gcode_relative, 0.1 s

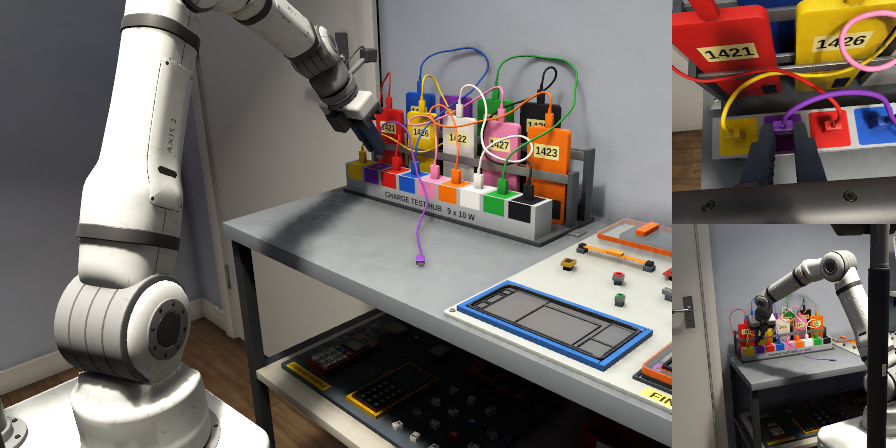R 670 193 886, 57 -5 -82, -8 -100 0, 15. Base. Camera -181 -621 1152, 63 70 -34, 72 -69 -7

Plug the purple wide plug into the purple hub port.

G91 G1 X0.3 Y-0.1 Z-0.5 A0.0 B0.0 C0.0 S0.1
